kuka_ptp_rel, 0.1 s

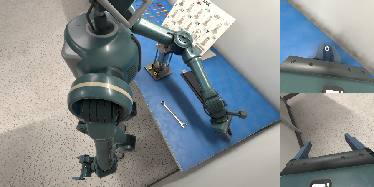R joints 1 24 -114 36 -79 43 -166, -183 -311 478, -82 -1 -57, -1 100 0, 110. L joints 84 -14 -108 52 -124 40 56, 600 -204 916, 60 -39 -70, -55 -84 -1, 22. Torso joints 406. Base. Camera 134 -428 1568, 6 55 -84, 100 2 9

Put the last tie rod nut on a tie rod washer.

L: PTP_REL {A1 -0.04, A2 0.08, A3 -0.04, A4 0.21, A5 -0.28, A6 -0.07, A7 0.32}
L: GRIP(8.0)
